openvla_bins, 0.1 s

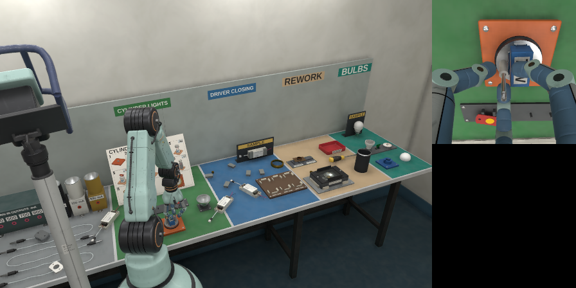R -195 333 1496, 4 88 47, -98 -5 18, 22, tips 0 -19 146, 16 9 147, -16 9 146. Base. Camera 1082, -5 -87 -49

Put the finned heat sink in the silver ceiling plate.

127 120 123 128 128 128 40 128 128 128 128 128 128 128 128 128 128 128 128
